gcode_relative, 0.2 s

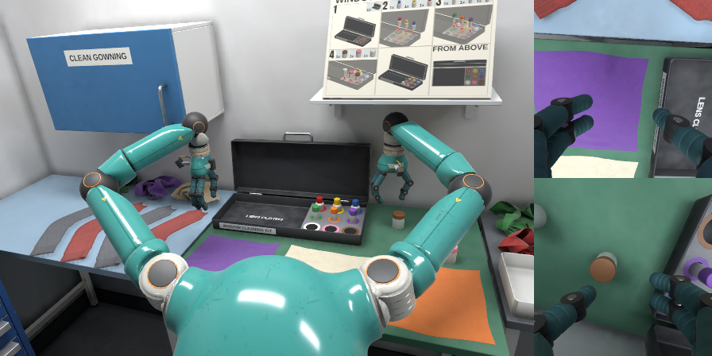R 581 -319 111, 0 1 -100, -16 99 1, 53, tips 0 -36 146, 12 34 147, -12 34 147. L 473 237 168, 0 0 -100, 98 -22 0, 59, tips 0 39 145, 12 -38 147, -12 -37 146. Base. Camera -530 -111 698, 90 14 -42, 12 -99 -8

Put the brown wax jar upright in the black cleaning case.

T1 G91 G1 X-0.8 Y-22.0 Z-9.2 A0.3 B0.0 C2.2 S56.6
T1 M100 (index) 0.0 1.6 0.0
T2 G91 G1 X0.0 Y0.0 Z0.0 A0.0 B0.0 C0.0 S59.7
